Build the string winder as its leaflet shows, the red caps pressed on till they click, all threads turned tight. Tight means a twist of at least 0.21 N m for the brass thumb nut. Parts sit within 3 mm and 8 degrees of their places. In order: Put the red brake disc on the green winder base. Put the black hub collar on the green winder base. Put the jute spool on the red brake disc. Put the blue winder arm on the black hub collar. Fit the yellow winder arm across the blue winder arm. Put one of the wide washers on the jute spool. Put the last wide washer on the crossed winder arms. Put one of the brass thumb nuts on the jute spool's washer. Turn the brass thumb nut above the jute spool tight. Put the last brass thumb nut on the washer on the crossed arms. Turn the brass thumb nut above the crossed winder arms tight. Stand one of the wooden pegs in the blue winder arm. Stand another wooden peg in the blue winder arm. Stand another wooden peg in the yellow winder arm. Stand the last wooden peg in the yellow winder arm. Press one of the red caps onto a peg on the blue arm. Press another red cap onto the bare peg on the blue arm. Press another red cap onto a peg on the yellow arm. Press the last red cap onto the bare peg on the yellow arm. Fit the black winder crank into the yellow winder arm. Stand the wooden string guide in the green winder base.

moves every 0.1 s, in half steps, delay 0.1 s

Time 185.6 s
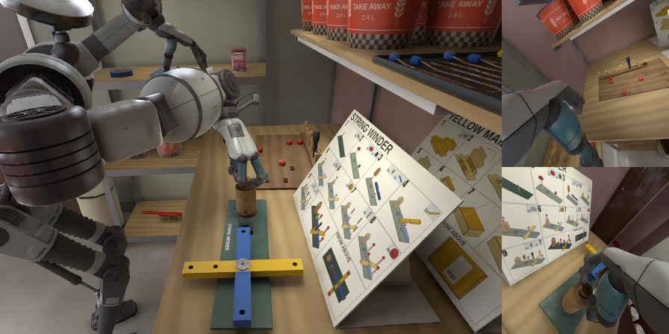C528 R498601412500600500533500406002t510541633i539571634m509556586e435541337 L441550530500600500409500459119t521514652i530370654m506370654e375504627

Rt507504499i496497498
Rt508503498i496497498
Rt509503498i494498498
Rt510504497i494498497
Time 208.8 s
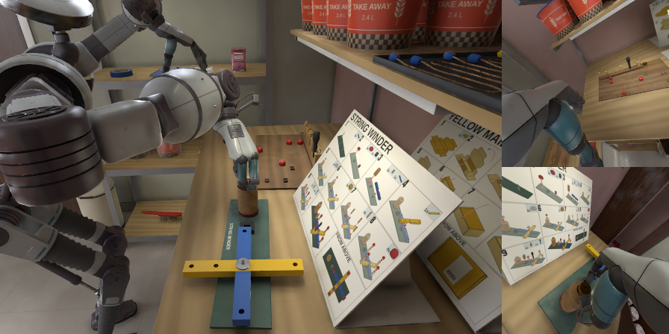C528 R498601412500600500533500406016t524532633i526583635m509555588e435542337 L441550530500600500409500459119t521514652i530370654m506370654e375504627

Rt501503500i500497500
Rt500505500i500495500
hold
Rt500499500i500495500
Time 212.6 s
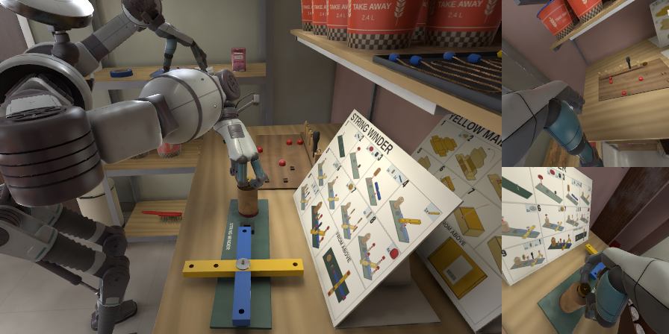C528 R498601412500600500533500406002t513542633i538574636m509555587e435542337 L441550530500600500409500459119t521514652i530370654m506370654e375504627

Rt510502499i493495497
Rt510502498i493495497
Rt510502498i495496497
Rt509502498i496496497m500500501
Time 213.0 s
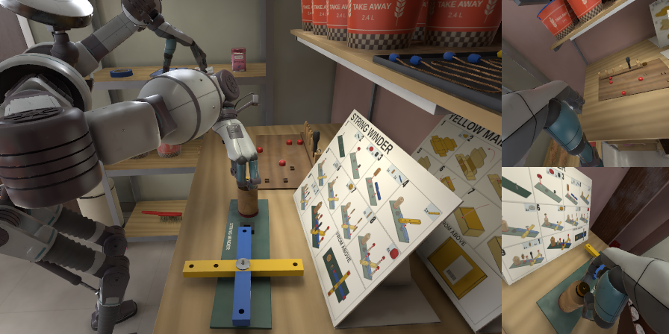C528 R497601412500600500534500406005t518540632i529575635m509555587e435542336 L440550530500600500409500459119t521514652i530370654m506370654e375504627

Rt506496501i498502500
Rt505495501i499505500
Rt504495501i500506500
Rt500497500i503504500
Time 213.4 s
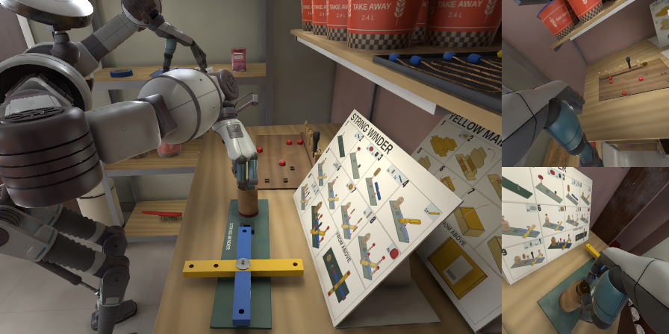C528 R497601412500600500534500406012t523534633i527580635m509555588e435542337 L441550530500600500409500459119t521514652i530370654m506370654e375504628

Rt493500500i509500500
Rt487502500i513496500
Rt486505500i511494500
Rt492505500i506494500
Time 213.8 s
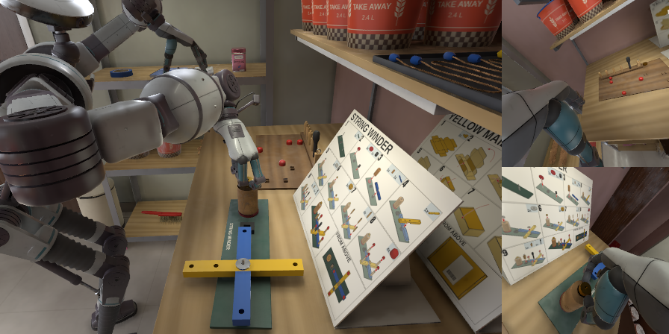C528 R498601412500600500533500406010t511535633i539578635m509555588e435542337 L441550530500600500409500459119t521514652i530370654m506370654e375504627

Rt500507499i500493499
Rt505509499i496491498
Rt506509498i495491497
Rt505504499
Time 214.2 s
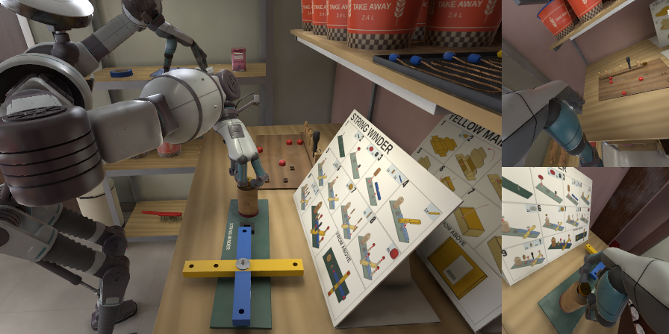C528 R498601412500600500533500406001t511543633i540573635m509555588e435542337 L441550530500600500409500459119t521514652i530370654m506370654e375504627

Rt506503499i495494497
Rt506502499i494495497
Rt507502499i493495497
Rt508502498i493495496
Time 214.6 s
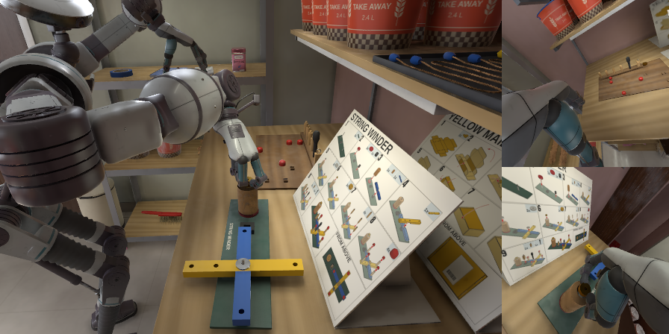C528 R498601412500600500533500406003t513541633i537574636m509555588e435542337 L441550530500600500409500459119t521514652i530370654m506370654e375504627

Rt510502498i494495496
Rt510502498i495495497
Rt510502499i496496498
Ri497496498
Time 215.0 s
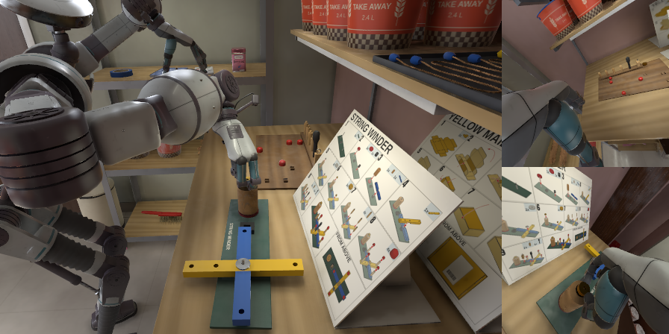C528 R497601412500600500534500406005t518539633i530575635m509555588e435542336 L441550530500600500409500459119t521514652i530370654m506370654e375504627

Rt505496500i499504500
Rt504494500i500506500
Rt502495500i502505500
Rt496498500i506502500
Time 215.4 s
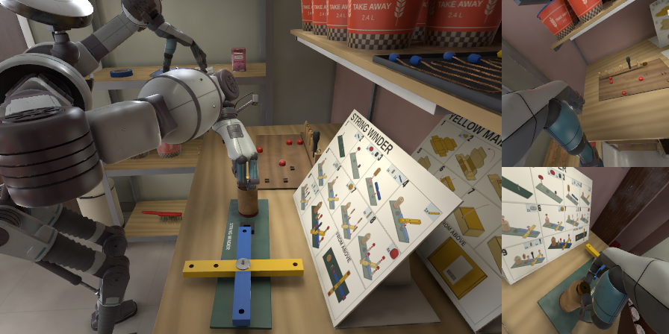C528 R498601412500600500534500406013t522534633i529580635m509555588e435542337 L441550530500600500409500459119t521514652i530370654m506370654e375504628

Rt489501500i510498500
Rt487504500i512495500
Rt490505500i507494500
Rt497507500i502493499
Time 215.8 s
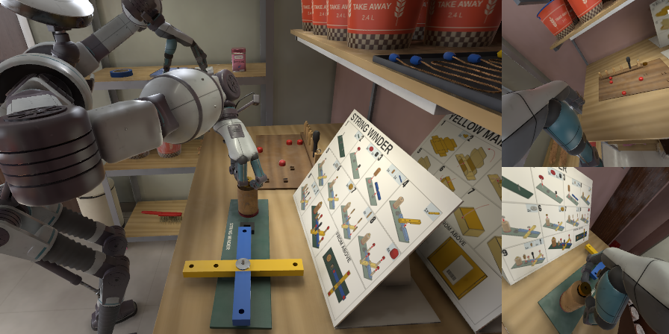C528 R498601412500600500533500406009t509536633i541576635m509555588e435542337 L441550530500600500409500459119t521514652i530370654m506370654e375504627

Rt503508499i496492498
Rt506509499i494491498
Rt506505500
Rt505503500
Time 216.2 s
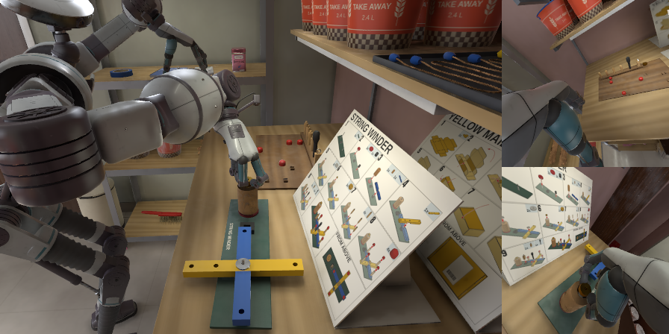C528 R498601412500600500533500406001t511542633i539573636m509555588e435542337 L441550530500600500409500459119t521514652i530370654m506370654e375504627

Rt505503499i496494497
Rt506503498
hold
Rt506502498i495494496
Rt506503499
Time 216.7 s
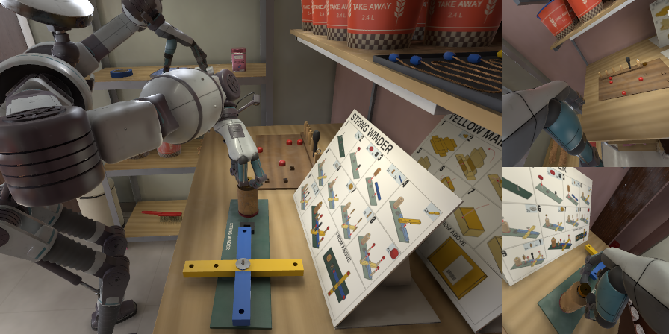C528 R498601412500600500533500406002t513542633i538573636m509555588e435542337 L441550530500600500409500459119t521514652i530370654m506370654e375504627

Rt507503499i495495497
hold
Rt501496500i500501499
Rt499495500i502504499
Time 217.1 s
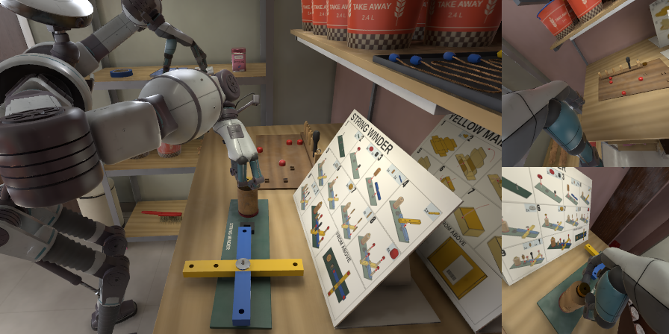C528 R497601412500600500533500406003t515541633i534574636m509555588e435542336 L441550530500600500409500459119t521514652i530370654m506370654e375504627

Rt499494500i503504499
Rt497497501i503502500
Rt495499500i504499500
Rt494502500i505497500
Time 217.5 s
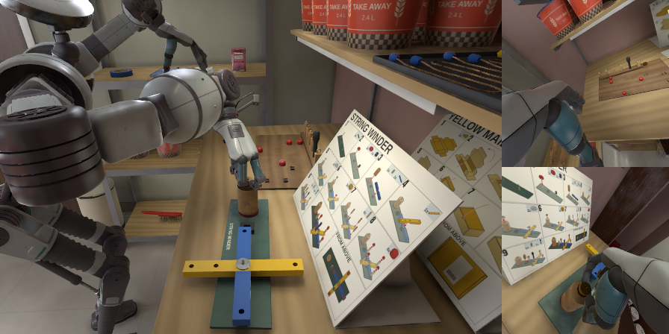C528 R498601412500600500533500406011t513535633i537579635m509555588e435542337 L441550530500600500409500459119t521514652i530370654m506370654e375504628

Rt495503500
Rt499504500i501496500
Rt503507500i497493499
Rt506509499i495491498
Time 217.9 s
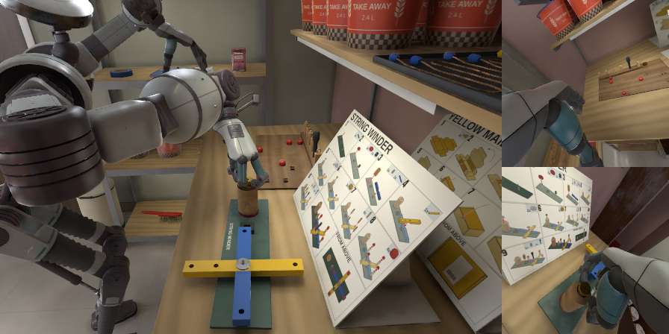C528 R498601412500600500533500406006t508539633i542575635m509555588e435542337 L441550530500600500409500459119t521514652i530370654m506370654e375504627

Rt507506499i495492497
hold
hold
Ri495494497
Rt504503499
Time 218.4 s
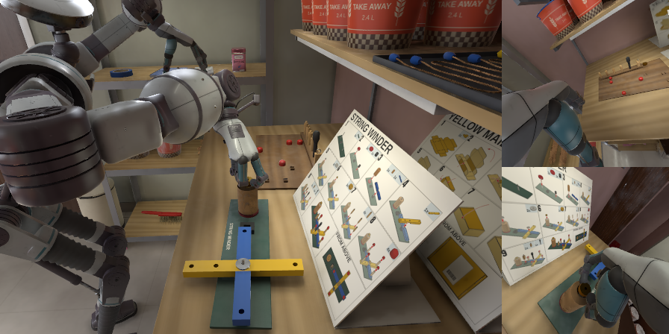C528 R498601412500600500533500406001t512542633i540573635m509555588e435542337 L441550530500600500409500459119t521514652i530370654m506370654e375504627

Rt505503499
Ri496494497
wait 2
Rt501498500i500499499
Rt499496500i502501499
Rt498494500i503503499
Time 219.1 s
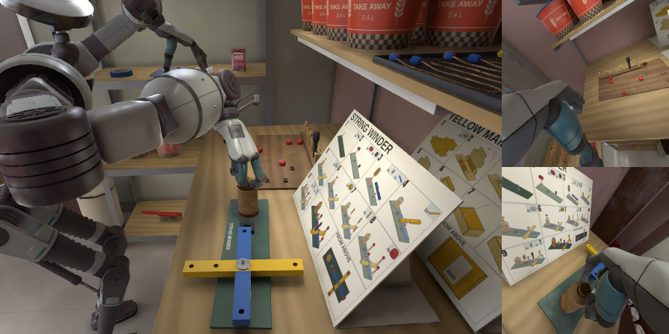C528 R498601412500600500534500406003t512541633i538574636m509555588e435542337 L441550530500600500409500459119t521514652i530370654m506370654e375504627

Rt497496500i502502499
Rt497498500i502500500
Rt497501500
Ri501498500
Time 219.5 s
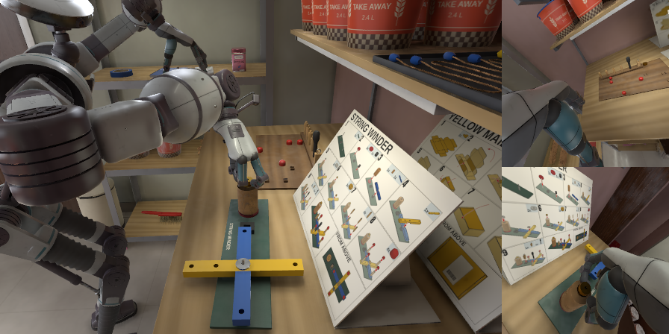C528 R498601412500600500533500406009t509536633i541577635m509555588e435542337 L441550530500600500409500459119t521514652i530370654m506370654e375504627

Rt499503500i499498500
Rt503505500i498495499
Rt505508499i495492498
Rt507508498i495491497
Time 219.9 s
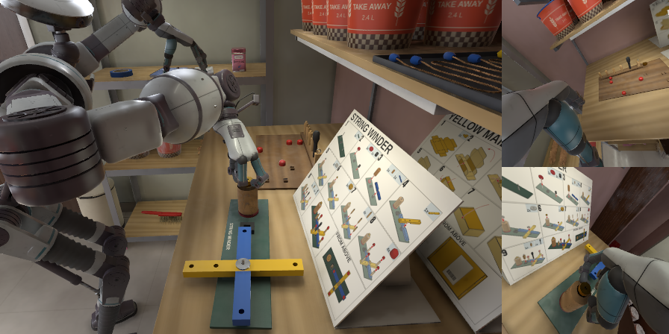C528 R498601412500600500533500406004t509540633i541574635m509555588e435542337 L441550530500600500409500459119t521514652i530370654m506370654e375504627

Rt506505499
hold
Ri496494497
Rt504503499
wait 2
Ri496494497
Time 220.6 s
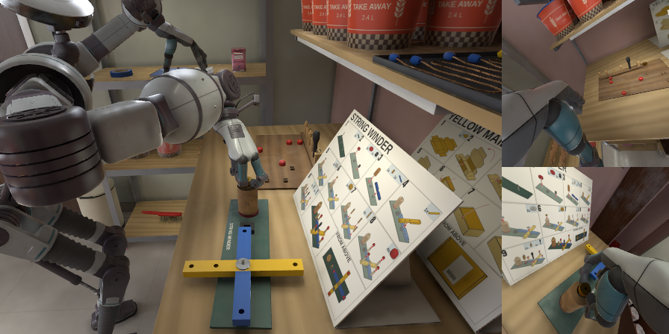C528 R498601412500600500533500406001t512542633i539573636m509555588e435542337 L441550530500600500409500459119t521514652i530370654m506370654e375504627

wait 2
Rt502503498i497495497
Rt499499500i500499499
Rt496495500i502502499
Rt498494500i502503499
Rt503494500i497505500
Rt510495500i491505500
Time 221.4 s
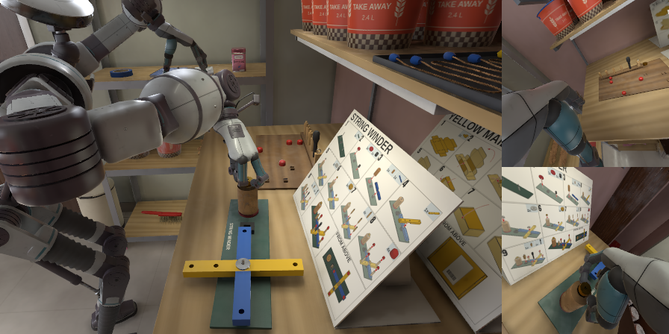C528 R498601412500600500533500406009t510537633i540577635m509555588e435542337 L441550530500600500409500459119t521514652i530370654m506370654e375504628

Rt513496500i487505500
Rt499500500i501500500
Rt499500500i501501500m500500502
Rt503499500i496503500m500499504
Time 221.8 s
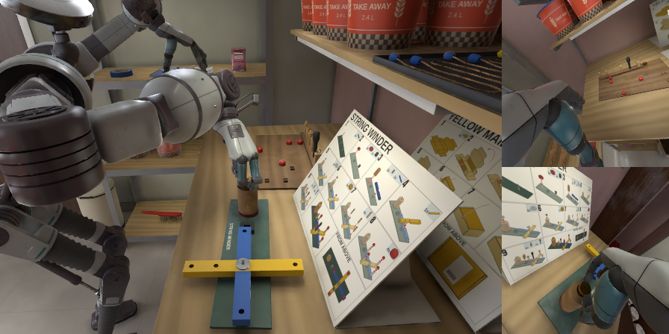C528 R498601412500600500533500406012t516535633i535580635m509555589e435542337 L441550530500600500409500459119t521514652i530370654m506370654e375504627

Rt508498500m500499504
Rt507498500m500500503
Rt503496500i497503500
Rt501497500i498503500
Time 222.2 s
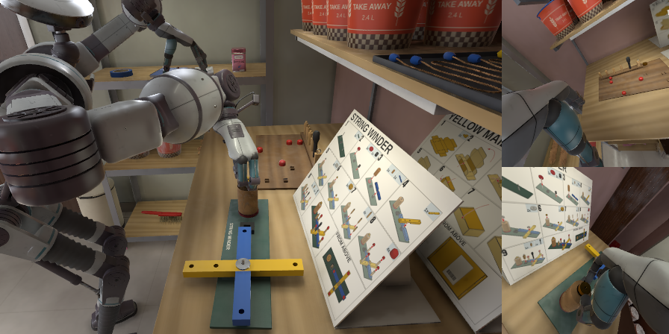C528 R498601412500600500533500406017t524532633i527584635m509554593e435542337 L441550530500600500409500459119t521514652i530370654m506370654e375504627

hold
R500496500
R500488500
R501478502500498500500e498484501
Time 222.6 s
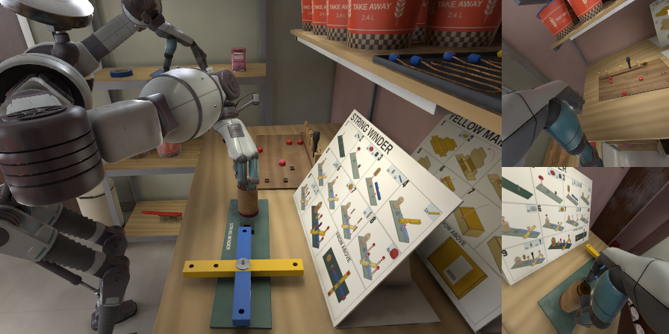C528 R498600412500600500533500406020t524530633i525587635m509555593e435541337 L441550530500600500409500459119t521514652i530370654m506370654e375504627

R505472506e502478503
R511470514500494500500e509472511
R524476527500486500500e517472515
R537482542500478500500
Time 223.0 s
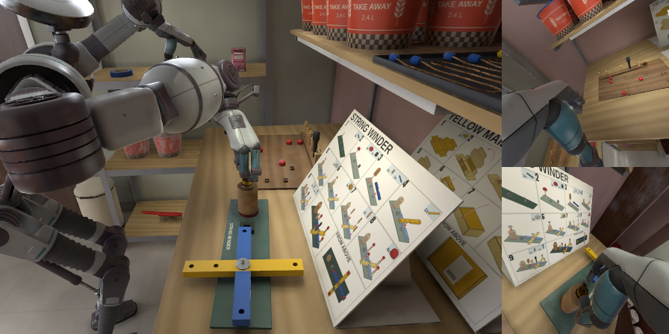C528 R500594415500600500539500408020t524530633i525587635m509555593e437536339 L441550530500600500409500459119t521514652i530370654m506370654e375504627

R551494557500470500500
R558508566500464500500
R565516571500460500500
R566522570500460497500
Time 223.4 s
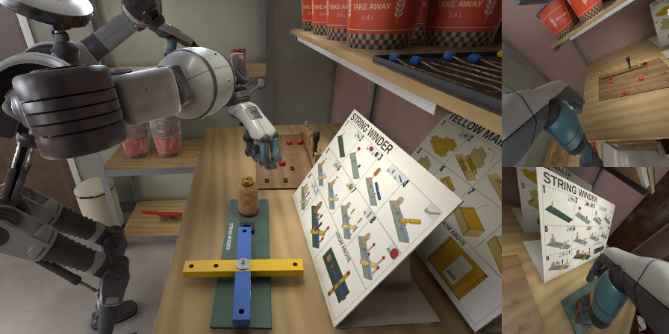C528 R512595429499600500560500420020t524530633i525587635m509555593e446527347 L441550530500600500409500459119t521514652i530370654m506370654e375504627

R568526569500460497500
R570528568502460499500e537488542
R572528568503460498500e535496539
R574528564503460498500e532496538
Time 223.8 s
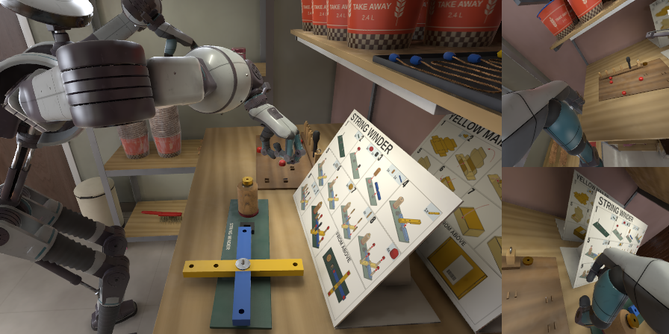C528 R527600443499600499580500441020t524530633i525587635m509555593e454523358 L441550530500600500409500459119t521514652i530370654m506370654e375504627

R575526561503460498500e532494541
R577526557502460499500e532498541
R577526554503460498500e529504538
R575530548503462498500e527512532
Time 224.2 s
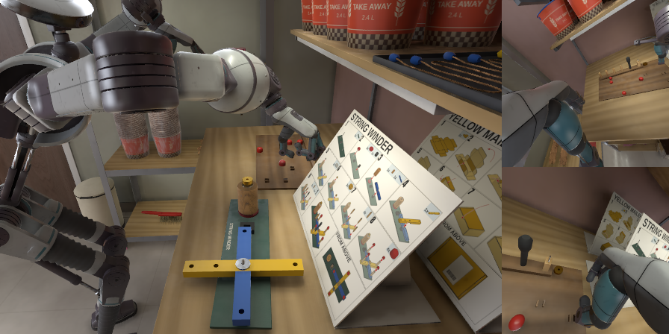C528 R543606456499600499594501466020t524530633i525587635m509555593e461522367 L441550530500600500409500459119t521514652i530370654m506370654e375504627

R568534539503468498500
R557534532503474498500
R545534523502480496500
R532530516500484497500
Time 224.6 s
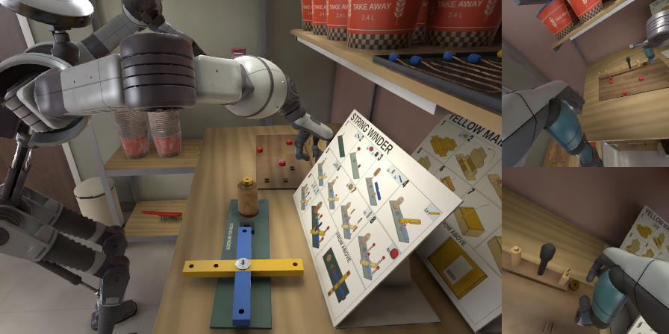C528 R555613464499600500599501486020t524530633i525587635m509555593e466524374 L441550530500600500409500459119t521514652i530370654m506370654e375504627

R519522508502490499500
R511514504502494499500
R506508501
hold
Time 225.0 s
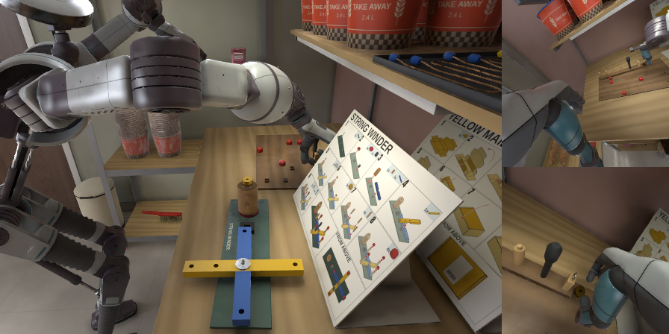C528 R558616465500600500600500491020t524530633i525587635m509555593e468525376 L441550530500600500409500459119t521514652i530370654m506370654e375504627

hold
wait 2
R501508502
R504518505
R504528505
